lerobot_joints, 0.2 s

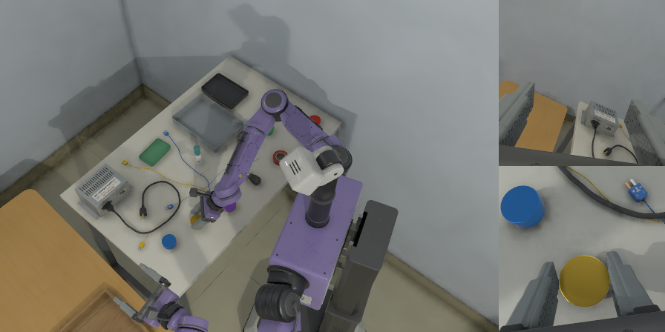R joints 97 34 65 122 29 64 59, 476 -18 39, 51 29 -81, 49 -87 0, 51. L joints 141 128 73 144 70 51 9, 432 373 379, 97 -25 -7, -23 -94 25, 94. Torso joints 694. Base. Camera -55 712 1669, 23 -52 -83, -92 -39 -1
{"right_j1.pos": 97.4, "right_j2.pos": 34.4, "right_j3.pos": 64.9, "right_j4.pos": 121.7, "right_j5.pos": 29.1, "right_j6.pos": 63.5, "right_j7.pos": 58.9, "right_grip.pos": 54, "left_j1.pos": 141.5, "left_j2.pos": 128.1, "left_j3.pos": 73.1, "left_j4.pos": 143.6, "left_j5.pos": 70.0, "left_j6.pos": 50.7, "left_j7.pos": 8.7, "left_grip.pos": 100, "t1.pos": 694.5, "forward.pos": 0.0, "left.pos": 0.0, "turn_left.pos": 0.0}

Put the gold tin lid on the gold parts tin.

{"right_j1.pos": 96.4, "right_j2.pos": 34.1, "right_j3.pos": 64.4, "right_j4.pos": 121.1, "right_j5.pos": 27.9, "right_j6.pos": 63.1, "right_j7.pos": 59.6, "right_grip.pos": 43, "left_j1.pos": 141.5, "left_j2.pos": 128.1, "left_j3.pos": 73.1, "left_j4.pos": 143.6, "left_j5.pos": 70.0, "left_j6.pos": 50.7, "left_j7.pos": 8.7, "left_grip.pos": 100, "t1.pos": 694.5, "forward.pos": -0.1, "left.pos": 0.0, "turn_left.pos": 0.0}
